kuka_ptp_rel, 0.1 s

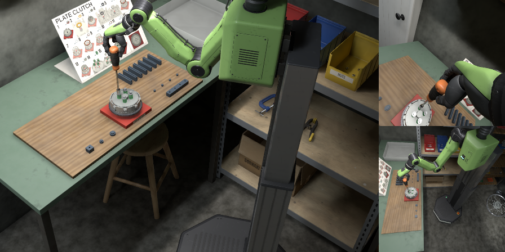R joints 22 6 114 -100 14, 549 -199 1161, 1 4 -100, 97 -23 0, 21, tips 13 26 124, 23 65 126, 7 59 124, -10 43 56. Torso joints 928. Base. Camera -8 1325 2317, 12 -72 -69, -98 -20 4

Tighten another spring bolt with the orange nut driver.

PTP_REL {A1 -0.11, A2 0.10, A3 0.17, A4 -0.01, A5 0.86}
GRIP(0.0)
SET_thumb({thumb_x -0.2, thumb_y 1.0, thumb_z 0.3})
SET_index({index_x -0.2, index_y -2.3, index_z -0.9})
SET_middle({middle_x -0.1, middle_y -1.6, middle_z 0.1})
